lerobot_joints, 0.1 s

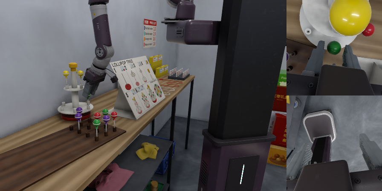R joints 13 26 10 133 0 11 -13, 330 -248 323, 0 0 -100, 0 -100 0, 94. L joints 71 58 33 95 -19 -33 -1, 222 545 126, 30 34 -89, 78 -62 3, 38. Torso joints 982. Base. Camera -768 512 401, 93 -22 -28, -22 -98 3
{"right_j1.pos": 12.7, "right_j2.pos": 26.2, "right_j3.pos": 9.7, "right_j4.pos": 133.4, "right_j5.pos": 0.0, "right_j6.pos": 10.8, "right_j7.pos": -12.7, "right_grip.pos": 100, "left_j1.pos": 71.5, "left_j2.pos": 58.3, "left_j3.pos": 33.3, "left_j4.pos": 95.3, "left_j5.pos": -18.9, "left_j6.pos": -33.3, "left_j7.pos": -1.3, "left_grip.pos": 40, "t1.pos": 981.7, "forward.pos": 0.0, "left.pos": 0.0, "turn_left.pos": 0.0}

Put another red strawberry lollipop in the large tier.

{"right_j1.pos": 12.7, "right_j2.pos": 26.1, "right_j3.pos": 9.7, "right_j4.pos": 133.5, "right_j5.pos": 0.0, "right_j6.pos": 10.8, "right_j7.pos": -12.8, "right_grip.pos": 100, "left_j1.pos": 74.7, "left_j2.pos": 53.5, "left_j3.pos": 35.0, "left_j4.pos": 100.4, "left_j5.pos": -20.6, "left_j6.pos": -35.1, "left_j7.pos": -3.2, "left_grip.pos": 40, "t1.pos": 981.7, "forward.pos": 0.0, "left.pos": 0.0, "turn_left.pos": 0.0}
